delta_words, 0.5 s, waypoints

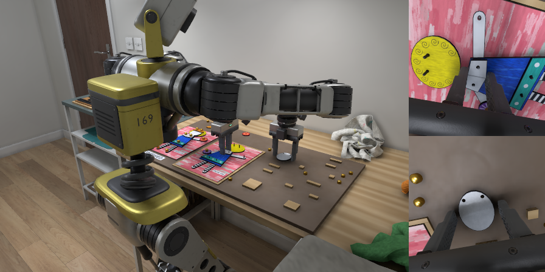R 280 524 1011, 0 100 0, 75 0 -66, 63. L 64 517 1053, 1 100 0, -66 0 -75, 27. Base. Camera 555, -1 40 92, 100 3 0

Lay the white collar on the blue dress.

R right 0 tipaway 0 close 15 L down 1 tipleft 1 open 15 B500500500
